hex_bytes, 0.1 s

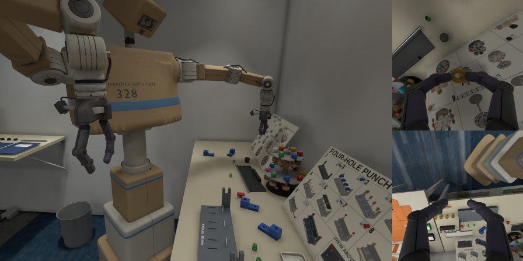R -220 193 438, 0 100 0, 21 0 98, 38, tips 0 -27 146, 0 27 147. L 403 334 1183, 1 100 0, 54 0 84, 22, tips 0 21 130, 0 -17 130. Base. Camera 1291, 0 26 97, 100 -1 0

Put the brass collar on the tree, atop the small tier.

800800800800800800B3A800800800800800800800800800800800800F1E8008008008008008007F580A7EC
